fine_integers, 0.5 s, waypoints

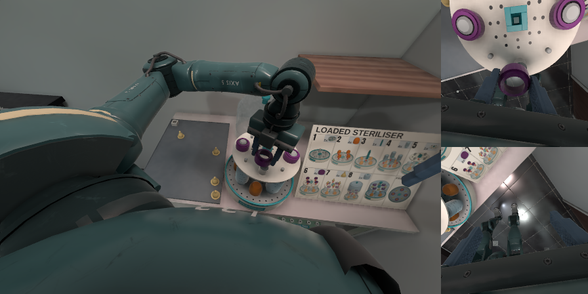R 404 -214 357, 0 0 -100, 0 -100 0, 110. L 368 97 272, 0 1 -100, -1 -100 -1, 47. Base. Head 36 49. Camera 92 46 596, 53 39 -75, 59 -80 0
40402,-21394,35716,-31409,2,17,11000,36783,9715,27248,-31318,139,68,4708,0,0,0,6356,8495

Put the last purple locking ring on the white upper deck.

40414,-21337,35736,-31407,1,11,11000,36832,8695,26136,-31375,157,37,4223,0,1,0,6353,8493
